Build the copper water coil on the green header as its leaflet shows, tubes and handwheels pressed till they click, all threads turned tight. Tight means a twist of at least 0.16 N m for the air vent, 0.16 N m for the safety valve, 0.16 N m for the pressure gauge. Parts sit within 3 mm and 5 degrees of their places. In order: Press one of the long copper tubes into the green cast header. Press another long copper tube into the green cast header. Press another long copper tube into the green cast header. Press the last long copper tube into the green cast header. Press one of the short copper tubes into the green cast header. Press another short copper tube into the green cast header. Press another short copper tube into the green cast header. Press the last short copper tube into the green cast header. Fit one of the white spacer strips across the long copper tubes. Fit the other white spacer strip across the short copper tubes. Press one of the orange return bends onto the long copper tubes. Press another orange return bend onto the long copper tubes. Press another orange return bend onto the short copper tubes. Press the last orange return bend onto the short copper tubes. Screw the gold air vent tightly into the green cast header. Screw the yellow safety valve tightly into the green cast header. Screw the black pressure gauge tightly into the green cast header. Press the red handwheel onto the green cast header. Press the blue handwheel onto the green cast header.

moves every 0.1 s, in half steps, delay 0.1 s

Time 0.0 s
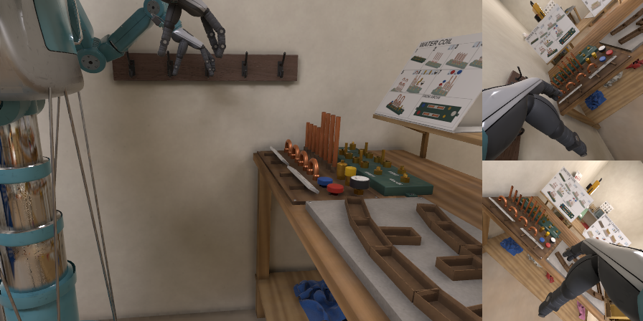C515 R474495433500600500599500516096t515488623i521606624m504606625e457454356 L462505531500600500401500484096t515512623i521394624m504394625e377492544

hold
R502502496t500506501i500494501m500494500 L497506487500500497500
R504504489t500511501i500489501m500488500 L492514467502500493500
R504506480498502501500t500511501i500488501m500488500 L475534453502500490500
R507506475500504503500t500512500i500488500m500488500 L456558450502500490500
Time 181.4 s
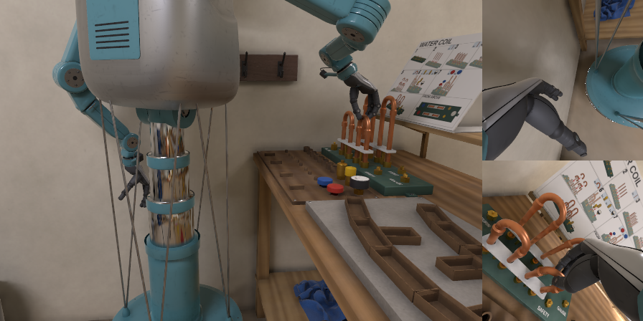C515 R599538518503598482599499511011t515533624i521559625m504559625e569475452 L402620541472585456455448427096t515512623i521394624m504394625e371509516

R500490500t500499500i500502500m500502500
R497474497t500499500i500502500m500502500
R492460491500498500500t500501500i501500500m500501500
R484464482501494502500t500496500i500504500m500504500
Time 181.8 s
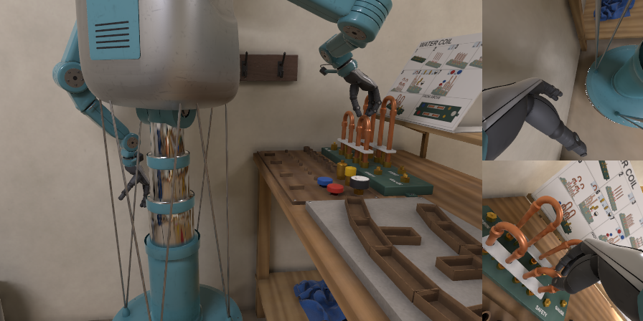C515 R599534518503598482599499511014t515532624i522561625m503561625e569474451 L402620541472585456455448427096t515512623i521394624m504394625e371509516

R475480469505486503500t500491500i500510500m500509500
R458504449511478504500t500486500i499514500m500513500
R443524433514472504500
R437538428515468505500m501506500
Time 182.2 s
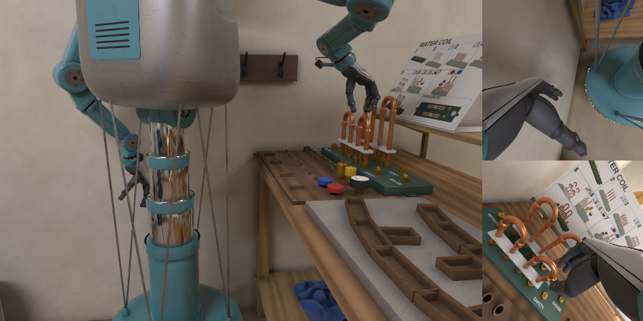C515 R592532510504599488597499523035t515522625i521572625m503572625e570464442 L402620541472585456455448428096t515512623i521394624m504394625e371509516

R439548431514466507500t501498500
R447564440512470508500
R458578452511478506500
R471590467505488503500
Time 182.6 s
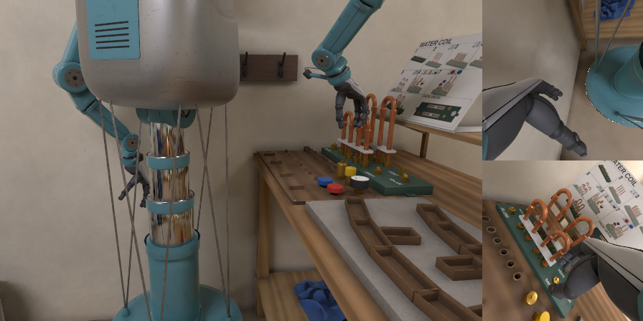C515 R581543497501600498590500544042t515518624i521575625m504575625e570448432 L402620541472585456455448427096t515512623i521394624m504394625e371509516

R479594479
R488578489
R496556495
R502530499500500500500
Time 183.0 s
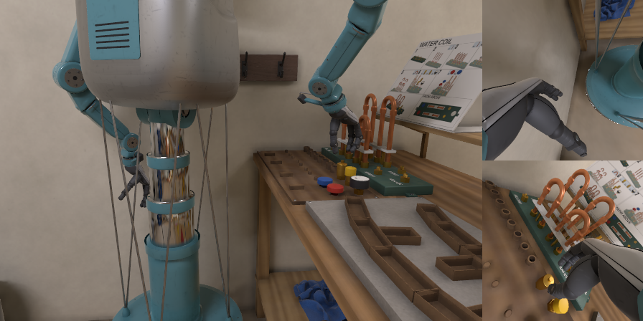C515 R577561493500600500588500547042t515518624i521575625m504575625e567459431 L402620541472585456455448427096t515512623i521394624m504394625e371509516

R500510500
hold
hold
hold
R502518499
